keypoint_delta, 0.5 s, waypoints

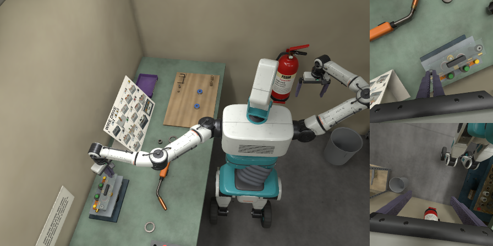R 627 1381 1139, 0 100 0, -100 0 9, 128. L -510 1456 705, 0 100 0, -49 0 -87, 9. Base. Camera 1600, -6 82 57, 100 7 0

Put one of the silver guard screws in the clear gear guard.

R500500500 L499502501495500526507500474 B500500500
